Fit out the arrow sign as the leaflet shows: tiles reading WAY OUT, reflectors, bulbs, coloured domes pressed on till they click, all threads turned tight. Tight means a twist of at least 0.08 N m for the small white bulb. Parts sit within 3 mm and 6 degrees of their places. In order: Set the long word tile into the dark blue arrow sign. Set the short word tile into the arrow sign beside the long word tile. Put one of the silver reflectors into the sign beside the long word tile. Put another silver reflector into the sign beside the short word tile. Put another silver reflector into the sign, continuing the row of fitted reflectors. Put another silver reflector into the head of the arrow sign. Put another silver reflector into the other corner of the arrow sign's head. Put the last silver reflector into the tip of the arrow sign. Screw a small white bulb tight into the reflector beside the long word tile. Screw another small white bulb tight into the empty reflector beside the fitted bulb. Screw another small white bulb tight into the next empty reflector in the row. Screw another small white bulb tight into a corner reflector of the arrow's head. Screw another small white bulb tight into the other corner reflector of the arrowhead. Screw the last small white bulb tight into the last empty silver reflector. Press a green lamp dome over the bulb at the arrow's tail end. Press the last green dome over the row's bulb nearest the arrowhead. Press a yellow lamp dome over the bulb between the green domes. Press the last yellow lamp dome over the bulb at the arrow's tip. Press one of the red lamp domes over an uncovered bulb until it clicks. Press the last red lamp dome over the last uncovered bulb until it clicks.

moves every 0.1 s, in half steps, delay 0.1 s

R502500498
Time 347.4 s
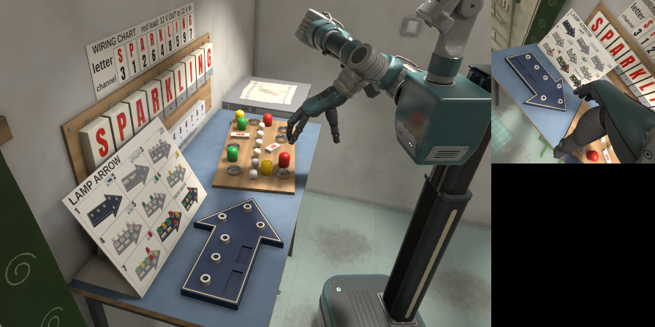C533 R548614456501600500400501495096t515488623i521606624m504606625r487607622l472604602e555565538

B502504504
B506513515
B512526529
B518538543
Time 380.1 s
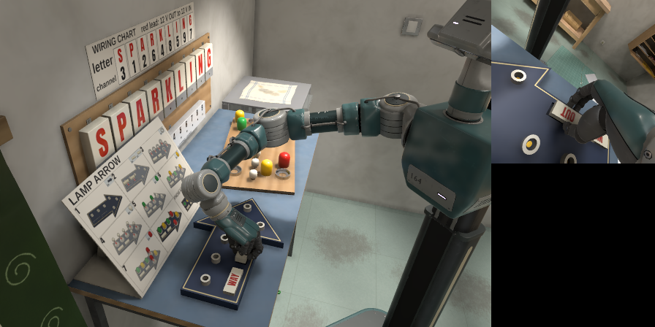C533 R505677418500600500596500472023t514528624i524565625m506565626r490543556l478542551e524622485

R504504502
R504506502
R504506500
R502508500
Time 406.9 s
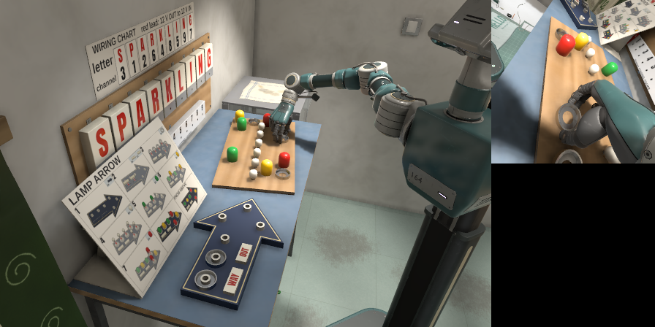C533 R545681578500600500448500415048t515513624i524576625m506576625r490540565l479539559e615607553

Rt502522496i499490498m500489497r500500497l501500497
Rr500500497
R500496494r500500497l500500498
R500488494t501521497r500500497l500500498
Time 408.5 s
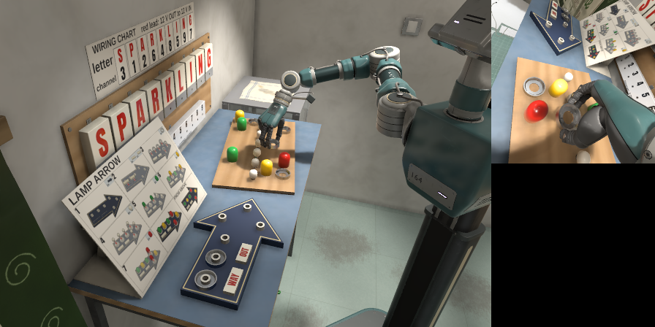C533 R530664536500600500435500424047t515514624i524576625m506576625r490543556l478542551e621594552

R462500385500510500500e448482505
R462500385500510500500e440484504
R462502385498510500500e430484501
R459498387498510502500e424488499
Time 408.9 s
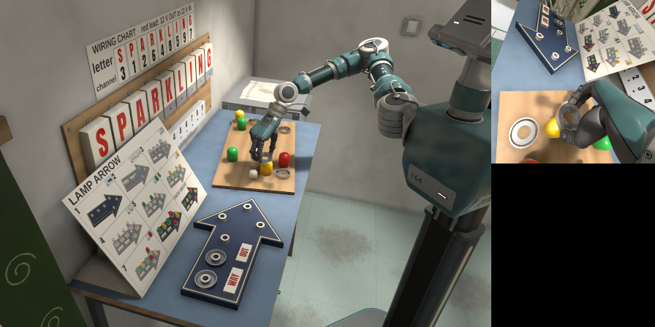C533 R522664513500600500430501429047t515514624i524576625m506576625r490543556l478542551e611587552

R462500385500512500500
R462500383500512500500
R462500383498510500500
R462500385498510500500
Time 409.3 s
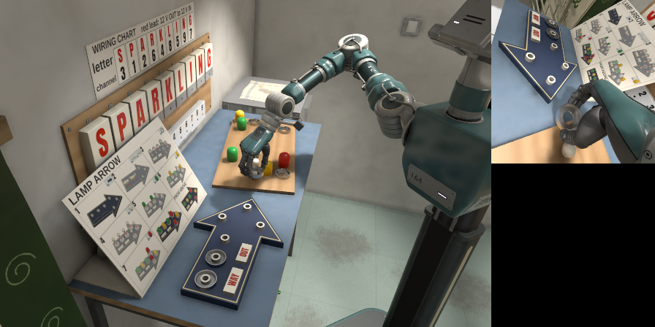C533 R513664490500600500425500434047t515514624i524576625m506576625r490543556l478542551e593585551

R462500385500512500500
R462500385500512500500
R464500385500510500500
R464502385500510500500
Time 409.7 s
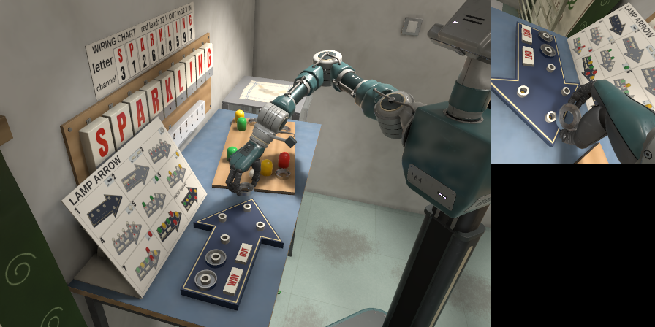C533 R505664467500600500420500440047t515514624i524576625m506576625r490543556l478542551e572597547

R464502385500510500500
R463504387500510500500
R465518393500510502500
R470534406500510502500e438542432
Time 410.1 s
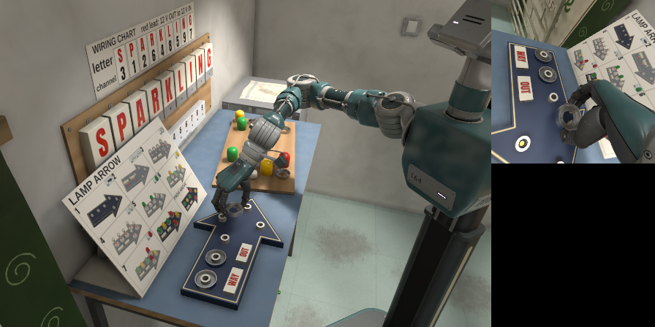C533 R496665444500600500416500446047t515514624i524576625m506576625r490543556l478542551e551613533

R480548437500510500500e463532451
R490550467500508500500
R499536490500506500500
R502514496
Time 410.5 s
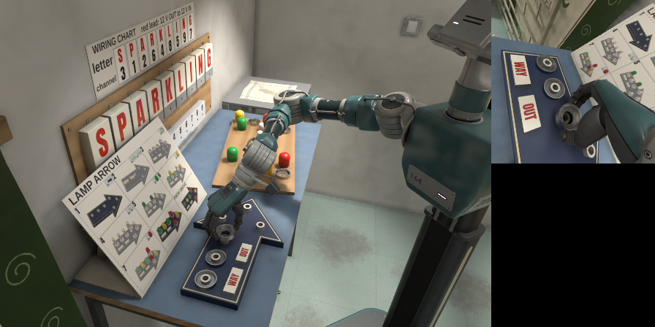C533 R492674433501600500412500452047t515514624i524576625m506576625r490543556l478542551e541621521

hold
hold
R502504498
R500506498t500522496i499490499m500489497
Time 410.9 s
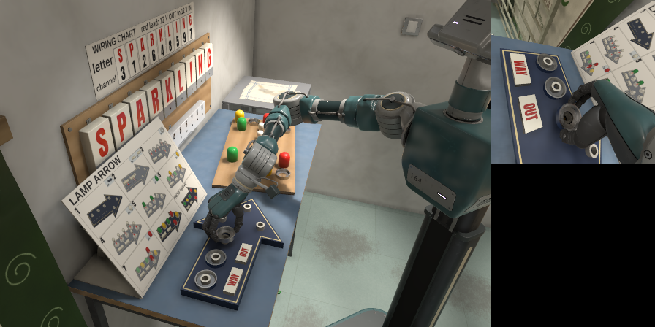C533 R492675432500600500412500453047t515514624i524576625m506576625r490543556l478542551e541622520

R500512498
R500514498
hold
R502506498
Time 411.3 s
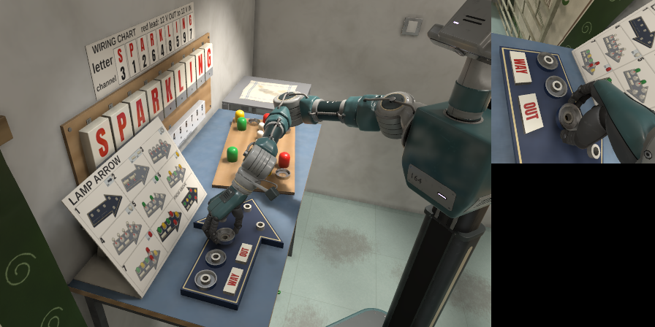C533 R492677432500600500412500453047t514514624i524575626m506576625r490543556l478542551e541623520

hold
hold
R502508498
R502514498t502516498i499493499m500491498
R502514498t500505500i500498500m500497500
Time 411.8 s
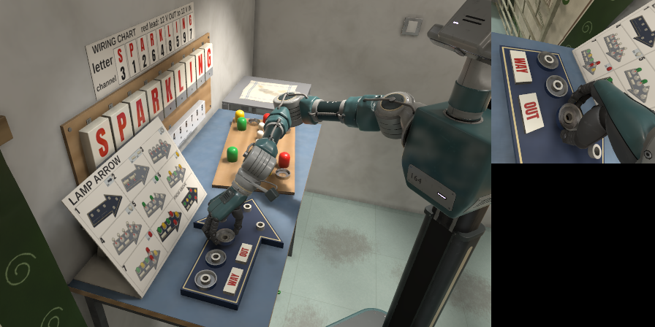C533 R492677432500600500412500453047t514514624i524575626m506576625r490543556l478542551e541623520

R502508498t500499500i500501500m500501500
R502504498t500499500i500501500m500501500
Rt500499500i500502500m500502500
Rt500498500i500502500m500502500
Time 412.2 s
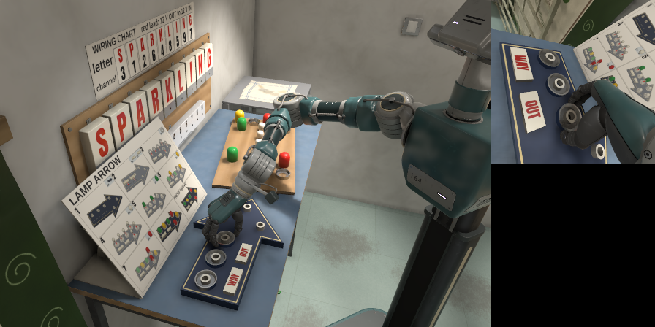C533 R492679432500600500412500453051t514512624i524577626m506578626r490543556l478542551e541624520

R500498498t500495500i500507500m500506500r500499501l500499501
R502484498t501495500i500507500m500507500r500499502
R502464500500498500500t501498500r500498506l501498505
R505442510500496500500r500499504l501499503
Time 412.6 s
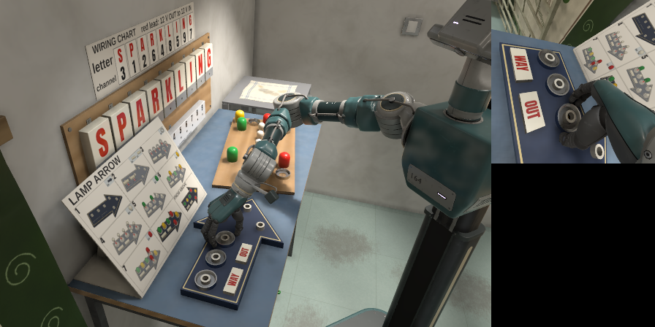C533 R492678433500600500412500453061t514508624i524583626m506584626r490542557l478541552e541624520

R510430525500494502500t501499500i500502500m500502500l501499505
R520438553500492502500r500500502l500499504
R531458582500492500500l500499504
R536480599500492498500r500500502
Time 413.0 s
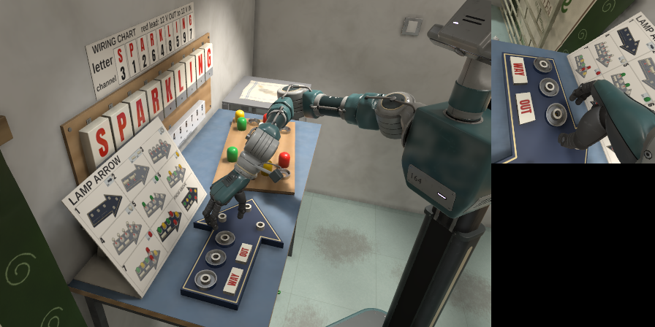C533 R494665438499600500414499449065t515507624i524586626m506587626r490541562l478539557e545617527

R537494603500494498500r500500502
R535500603500494500500r500500502
R537502603500492500500r500500502
R537502603502492500500
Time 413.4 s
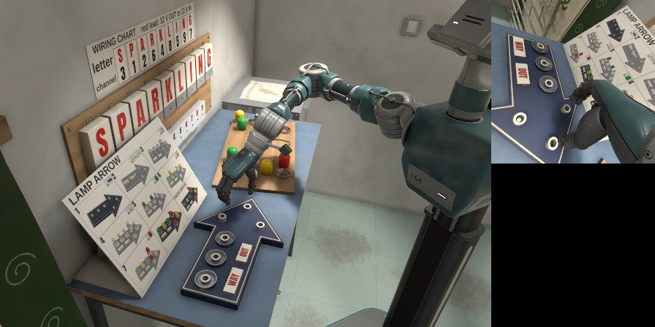C533 R502662460500600500416499445066t515506624i524587626m506587626r490541564l478539559e563604543

R535502603502492500500e606432535
R535504603500494498500
R535504603500494500500
R535504603500494500500
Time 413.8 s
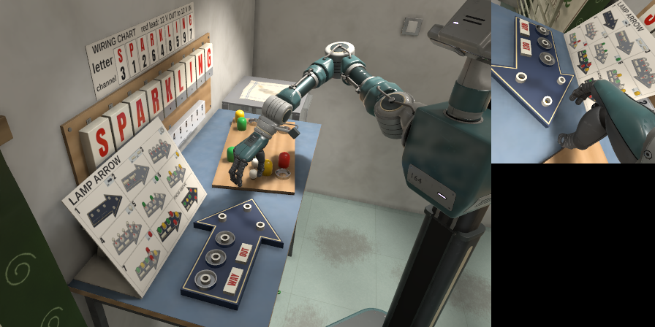C533 R510662482500600500420499440066t515506624i524587626m506587626r490541565l478539559e585589550

R535504603502492500500e582480505
R533502602502492498500
R535502601500492498500
R535502601500492500500r500499501
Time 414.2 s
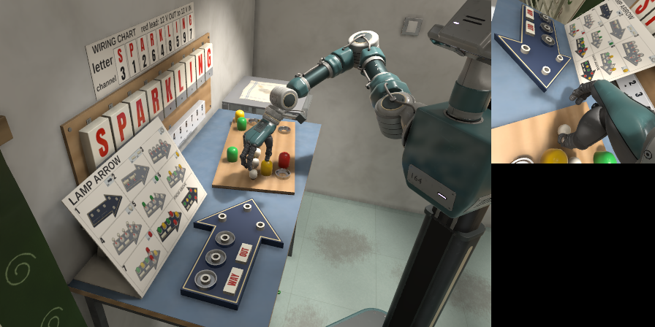C533 R517662505499600500423500437066t515506624i524587626m506587626r490541565l478539559e603582551

R535502601502492500500
R533502600502492498500
R533502600502492498500
R535502603502492500500
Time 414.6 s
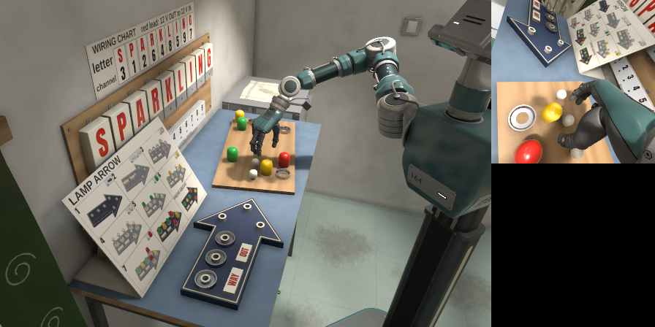C533 R525662527500600500426499433066t515506624i524587626m506587626r490540566l478539559e617587552

R535502603502492500500
R535500603500492498500
R533500600500492498500
R533502602502492498500
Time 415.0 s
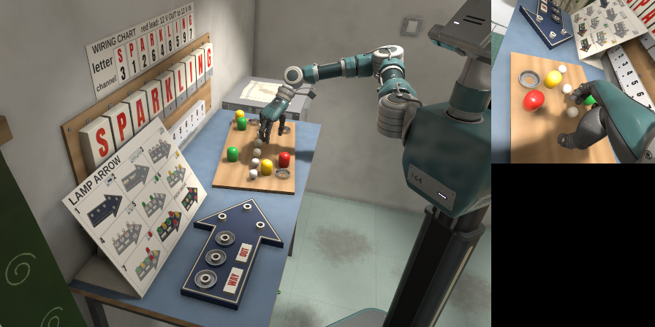C533 R533662549499600499430499428066t515506624i524587626m506587626r490540566l478539559e624593551

R535502603502492500500
R535500601502492500500
R535500601502494498500
R533502600502494498500
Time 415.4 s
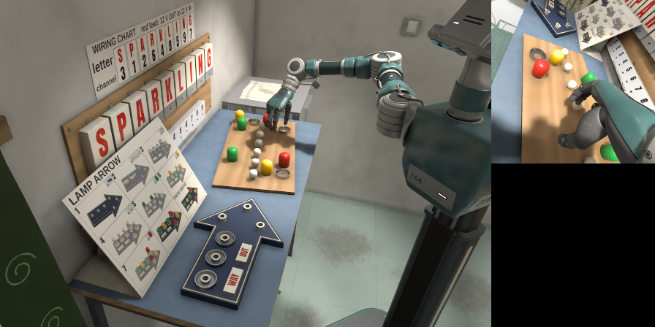C533 R540662572499600499434499425066t515506624i524587626m506587626r490540566l478539559e623598552

R534506598502492498500
R528512584502492498500
R522518562502494498500
R512514529502496498500
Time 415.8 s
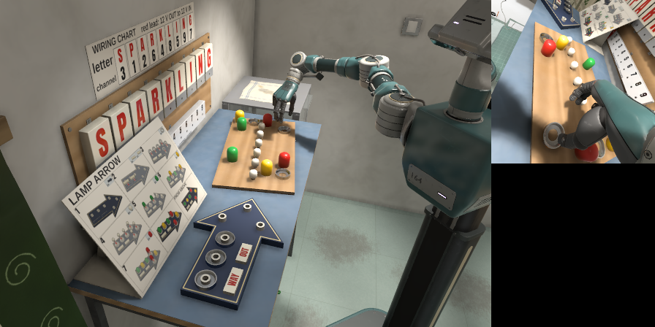C533 R548664593499600499438499421066t515506624i524587626m506587626r490540566l478539559e613602554

R506506504
hold
R501500492500500500500
hold
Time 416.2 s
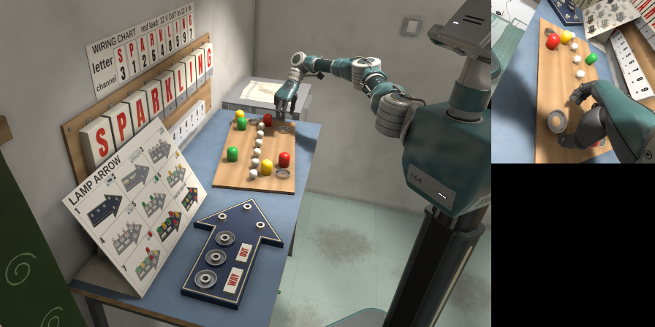C533 R550665598500600500440500420066t515506624i524587626m506587626r490540566l478539559e608603554

hold
R499534492
R499566492
R499570492
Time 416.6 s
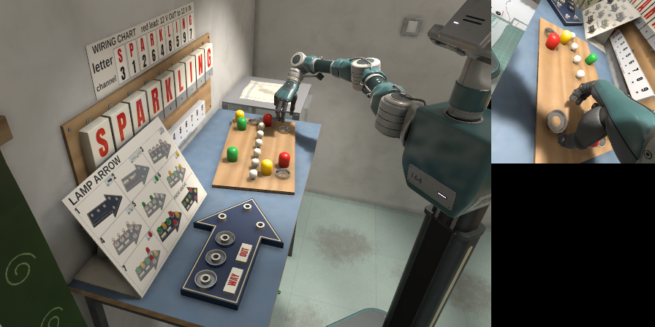C533 R549668598500600499440499420066t515506624i524587626m506587626r490540566l478539559e607605554

R501554490t500503500i500498500m500497500
R503534490t500508500i500493500m500491500
R503520490t500512500i500489500m500488500
Rt500511500i500489500m500488500
